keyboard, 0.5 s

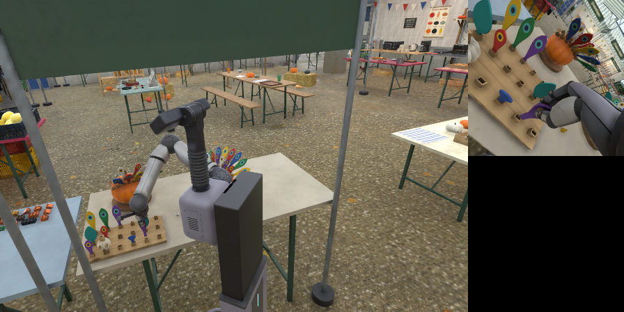R -466 810 1002, 0 100 0, -35 0 94, 0, tips 13 31 104, 19 43 105, 5 42 105, -9 34 51. Base. Camera 936, -2 43 90, 100 5 0

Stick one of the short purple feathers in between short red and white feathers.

> a23 r106 w61 i2 q2 j3 index 0 -1 0 ring 0 2 -3
